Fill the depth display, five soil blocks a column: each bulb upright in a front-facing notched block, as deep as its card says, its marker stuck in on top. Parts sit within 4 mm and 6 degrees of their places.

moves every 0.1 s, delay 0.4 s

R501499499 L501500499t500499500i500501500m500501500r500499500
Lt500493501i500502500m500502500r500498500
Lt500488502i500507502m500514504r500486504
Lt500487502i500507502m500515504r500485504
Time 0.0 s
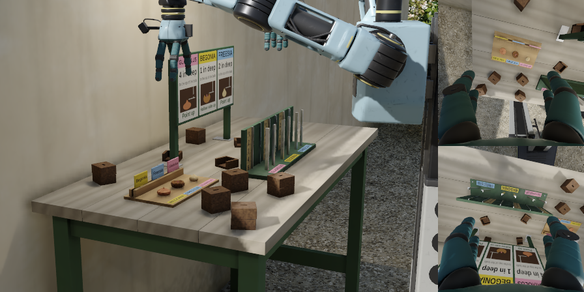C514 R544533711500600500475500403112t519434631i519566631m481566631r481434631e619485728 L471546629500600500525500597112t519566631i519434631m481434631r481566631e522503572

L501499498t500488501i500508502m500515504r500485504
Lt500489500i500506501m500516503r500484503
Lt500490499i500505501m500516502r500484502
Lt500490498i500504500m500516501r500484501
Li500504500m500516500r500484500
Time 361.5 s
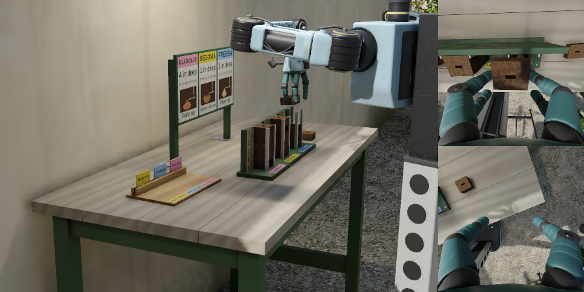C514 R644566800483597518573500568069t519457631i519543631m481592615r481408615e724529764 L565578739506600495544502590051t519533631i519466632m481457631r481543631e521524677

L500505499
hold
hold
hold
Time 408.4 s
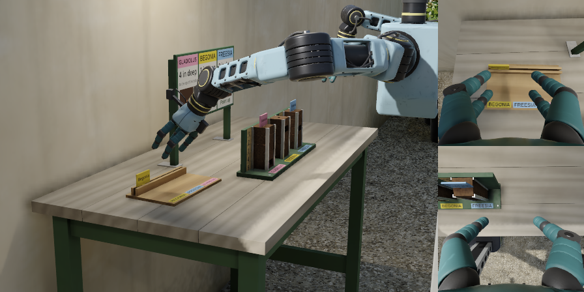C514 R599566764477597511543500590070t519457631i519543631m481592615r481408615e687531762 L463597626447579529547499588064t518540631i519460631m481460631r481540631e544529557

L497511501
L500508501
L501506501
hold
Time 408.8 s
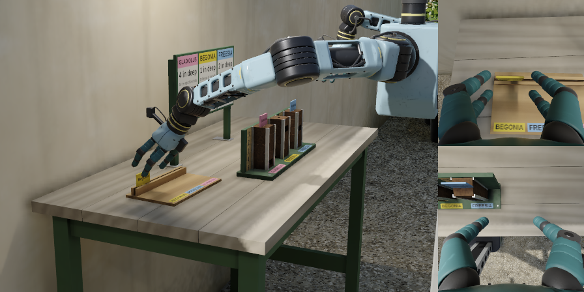C514 R599566764477597511543500590070t519457631i519543631m481592615r481408615e687531762 L454605624446579530548500588064t518540631i519460631m481460631r481540631e539532563

L501502500
hold
hold
hold
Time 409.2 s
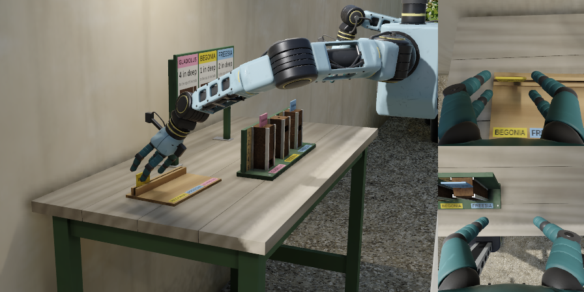C514 R599566764477597511543500590070t519457631i519543631m481592615r481408615e687531762 L454607624445578529547500588064t518540631i519460631m481460631r481540631e539533564

hold
hold
hold
L502499501
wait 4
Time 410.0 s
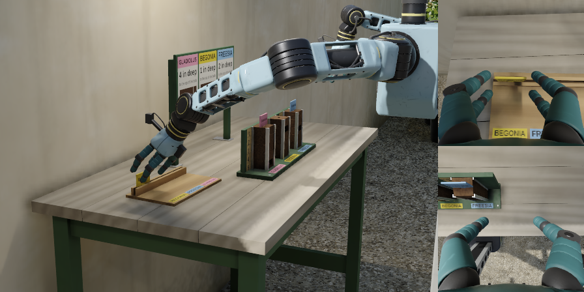C514 R599566764477597511543500590070t519457631i519543631m481592615r481408615e687531762 L454608625445578529547500588064t518540631i519460631m481460631r481540631e539533564

L501503499500501499500
L501507498
L501510498
L501510498499500500500
L501509499
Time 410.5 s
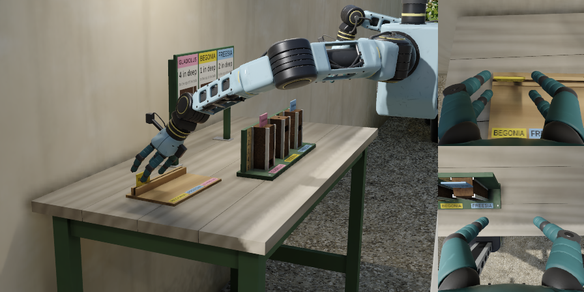C514 R599566764477597511543500590070t519457631i519543631m481592615r481408615e687531762 L454608625446578530548500588064t518540631i519460631m481460631r481540631e539533564

L501508499
L501506500
hold
L501502500
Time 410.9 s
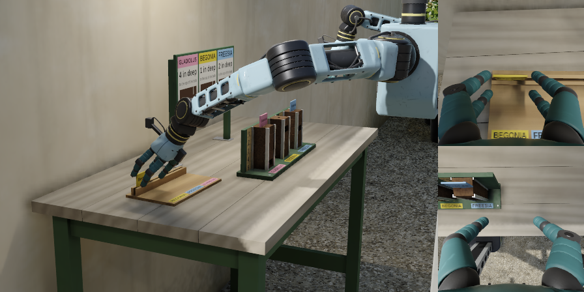C514 R599566764477597511543500590070t519457631i519543631m481592615r481408615e687531762 L454611624446579530548500588064t518540631i519460631m481460631r481540631e538534565

hold
hold
hold
Lt500494500i500506500
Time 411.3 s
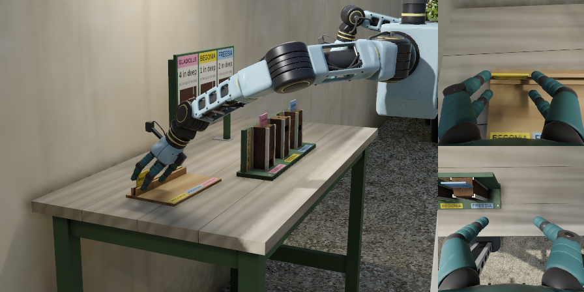C514 R599566764477597511543500590070t519457631i519543631m481592615r481408615e687531762 L454613625446579529548500588064t518540631i519460631m481460631r481540631e538535566

hold
hold
hold
Lt500497500i500505500
Lt501495500i500507500
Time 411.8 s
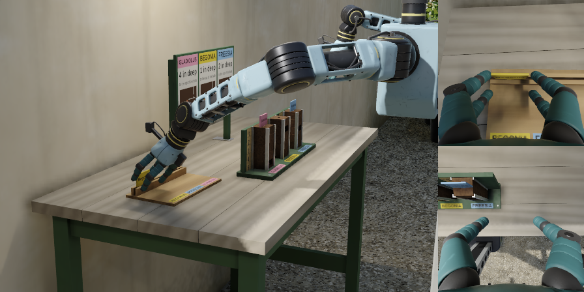C514 R599566764477597511543500590070t519457631i519543631m481592615r481408615e687531762 L454614625446579529548500588059t518537631i519462631m481460631r481540631e538535566

Lt501494500i500508500
Lt501494500i500509499
Lt500494500i500511499
Li500512498
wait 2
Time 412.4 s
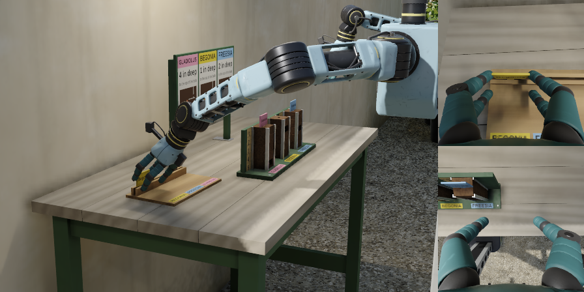C514 R599566764477597511543500590070t519457631i519543631m481592615r481408615e687531762 L454614625446579529548500588054t519534631i519464631m481460631r481540631e538535566

L501494499
L501488499
L501482500
L503479502
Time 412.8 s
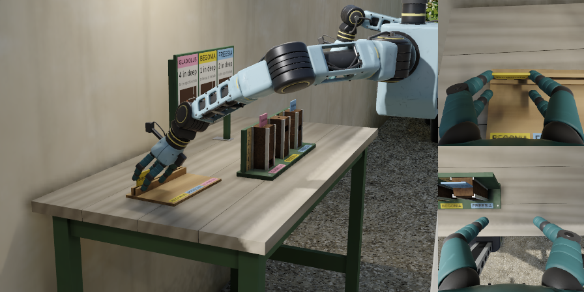C514 R599566764477597511543500590070t519457631i519543631m481592615r481408615e687531762 L454614625446579529548500588054t519535632i519465631m481460631r481540631e538535566

L513479510
L524479521
L538477534501499500500
L548473542e501487499
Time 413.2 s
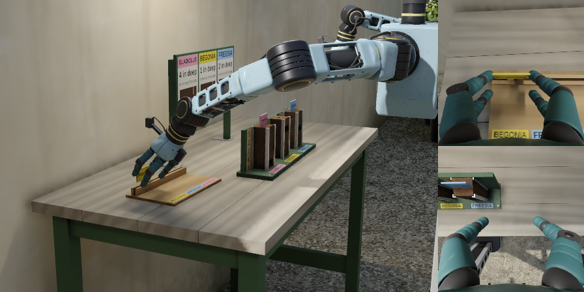C514 R599566764477597511543500590070t519457631i519543631m481592615r481408615e687531762 L454609625446579529548500588054t519535632i519465631m481460631r481540631e539534565

L555470548
L558468551
L559469552501500500500
L559469552501499500500
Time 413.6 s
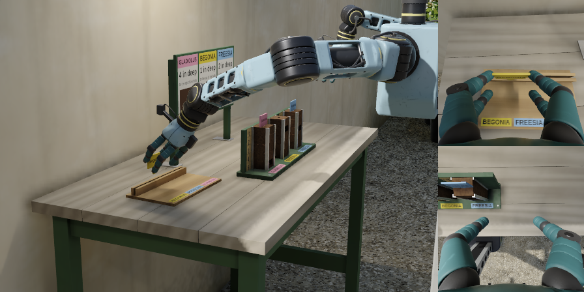C514 R599566764477597511543500590070t519457631i519543631m481592615r481408615e687531762 L463602632446579529547500588054t519535632i519465631m481460631r481540631e540532562

L559469552e488483528
L559469552
L560468553
L560469553500499499500
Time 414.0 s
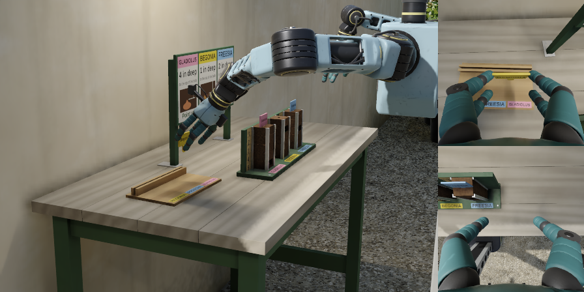C514 R600566765477597511543500590070t519457631i519543631m481592615r481408615e687530762 L483591650445578529547500588054t519535632i519465631m481460631r481540631e539527564

L560470552
L560472552501499500500e495478561
L561478553
L562485554
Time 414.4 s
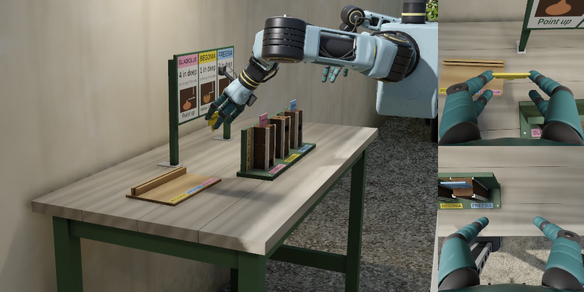C514 R599566765477597511543500590070t519457631i519543631m481592615r481408615e687531762 L503580668445578529546499589054t519535632i519465631m481460631r481540631e535521575

L563495554
L562503553501499499500
L556509547
L548511540
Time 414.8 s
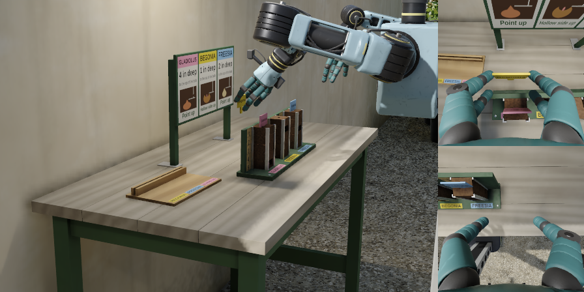C514 R600566765477597511543500590070t519457631i519543631m481592615r481408615e687531762 L524571686444578529545499589054t519535632i519465631m481460631r481540631e533514595

L535509528
L523507518
L511507508
L504508503
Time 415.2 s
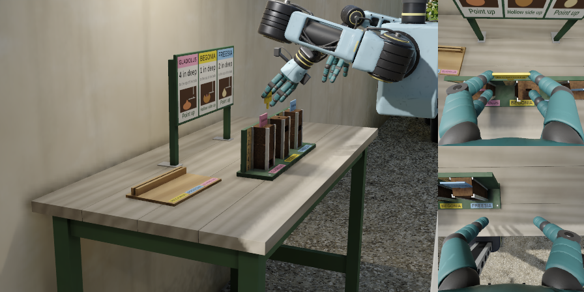C514 R600566765477597511543500590070t519457631i519543631m481592615r481408615e687531762 L545573705444578528543499590054t519535632i519465631m481460631r481540631e537513621

L501507500
L500506499
hold
L500502498
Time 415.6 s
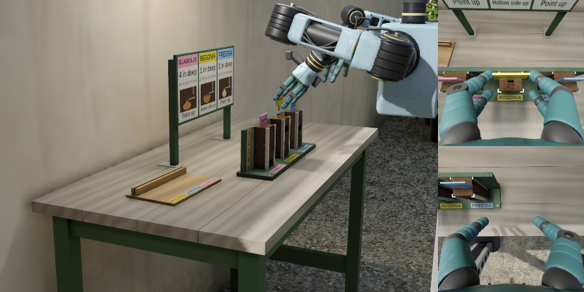C514 R600566765477597511543500590070t519457631i519543631m481592615r481408615e687531762 L553576711444578528544499590054t519535632i519465631m481460631r481540631e542515633

hold
hold
hold
hold
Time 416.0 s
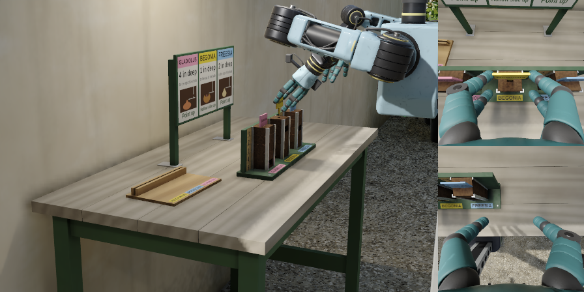C514 R600566765477597511543500590070t519457631i519543631m481592615r481408615e687531762 L552578711444578529544498590054t519535632i519465631m481460631r481540631e542516633

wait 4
L500501498501500500500
L500503497502500499500
L500505497
L500506497502501498500
L500506498
L500506499
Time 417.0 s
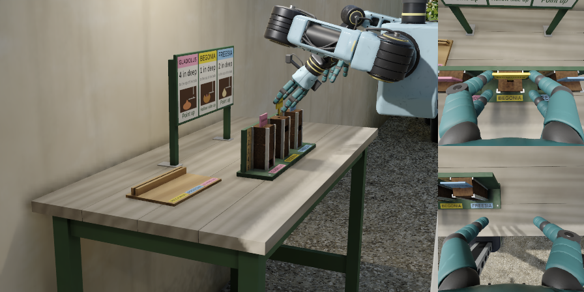C514 R600566765477597511543500590070t519457631i519543631m481592615r481408615e687531762 L552578711445578529544497590054t519535632i519465631m481460631r481540631e542517633

L501506499500500500500
L501505499
hold
hold
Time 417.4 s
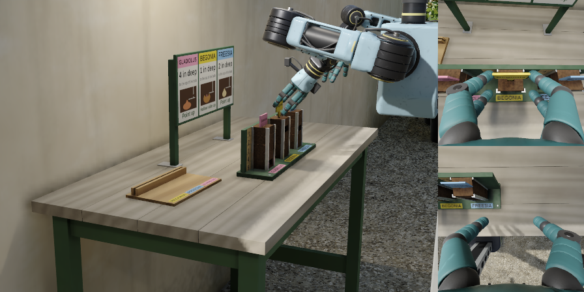C514 R600566765477597511543500590070t519457631i519543631m481592615r481408615e687531762 L552581711446578531544495589054t519535632i519465631m481460631r481540631e541518632

hold
L500502498
L501505499
L501507499
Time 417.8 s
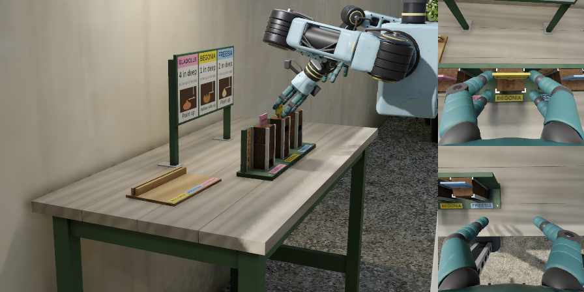C514 R600566765477597511543500590070t519457631i519543631m481592615r481408615e687531762 L552582711446578531544495590054t519535632i519465631m481460631r481540631e541519632

L501508499500500499500
L500507499
L500505499
hold
L501501498
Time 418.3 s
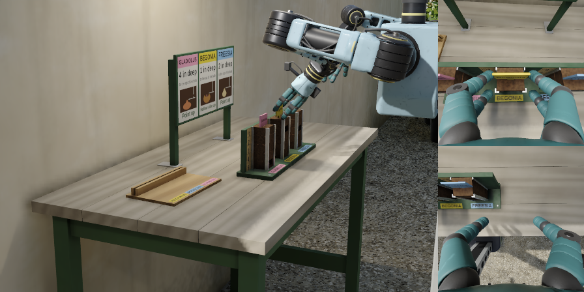C514 R600566765477597511543500590070t519457631i519543631m481592615r481408615e687531762 L552584711446579531544495590054t519535632i519465631m481460631r481540631e541519633

hold
hold
hold
Lt500515499i500489500
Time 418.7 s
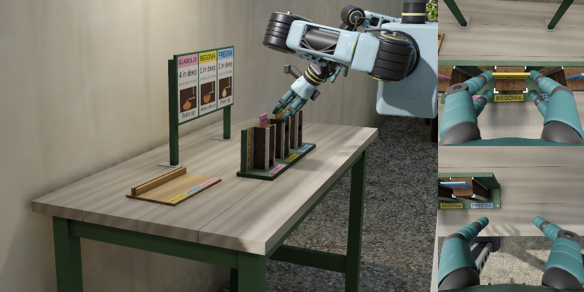C514 R600566765477597511543500590070t519457631i519543631m481592615r481408615e687531762 L552586711447579531544495590054t519535632i519466631m481460631r481540631e541521633

Lt500524497i500485499
Lt500526496
Lt500505499i500493500
Lt500490501i500501500
Lt500485502i500504501
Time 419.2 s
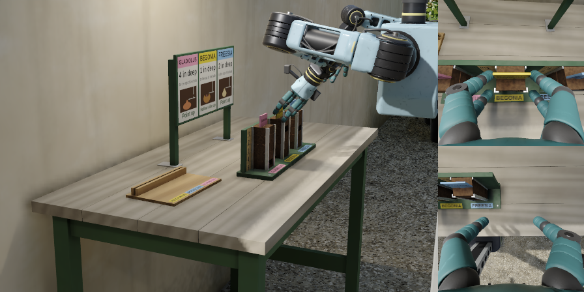C514 R600566765477597511543500590070t519457631i519543631m481592615r481408615e687531762 L552586711447579531544495590063t519541632i519463631m481460631r481540631e541521633

hold
Li500503500
Lt499498500
Li500501500
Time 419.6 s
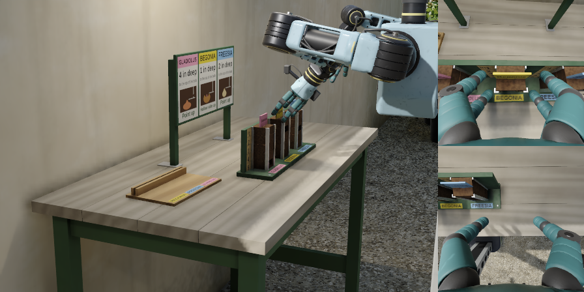C514 R600566765477597511543500590070t519457631i519543631m481592615r481408615e687531762 L552586711447579531544495590081t519550630i519454631m481460631r481540631e541521633

hold
Lt500499500
hold
L500498499
L501493499
L500486497
L498477488499500500500
L495471476499500498500
